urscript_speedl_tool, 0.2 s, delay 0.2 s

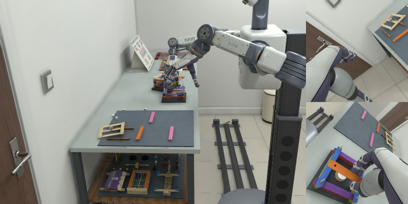R 113 611 2008, -1 100 -1, -17 -1 -98, 15, tips 15 32 125, 24 62 126, 6 62 125, -9 40 63, -21 39 57. L 95 393 1173, 0 100 0, 98 0 -20, 96, tips 15 12 123, 21 -106 124, 4 -106 125, -13 -107 122, -28 -104 102. Base. Camera 761, -2 37 93, 100 6 0

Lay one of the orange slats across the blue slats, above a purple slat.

speedl(in_tool([-0.002, -0.004, 0.007, 0.00, 0.00, 0.00]), a=5) # right
rq_move(254) # right
set_thumb([0.000, 0.000, 0.000]) # right
set_index([0.000, 0.000, 0.000]) # right
set_middle([0.000, 0.000, 0.000]) # right
set_ring([0.000, 0.000, 0.000]) # right
set_little([0.000, 0.000, 0.000]) # right
speedl(in_tool([0.000, 0.000, 0.000, 0.00, 0.00, 0.00]), a=5) # left
rq_move(0) # left
set_thumb([0.000, 0.000, 0.000]) # left
set_index([0.000, 0.000, 0.000]) # left
set_middle([0.000, 0.000, 0.000]) # left
set_ring([0.000, 0.000, 0.000]) # left
set_little([0.000, 0.000, 0.000]) # left
set_base([0.000, 0.000, 0.00])
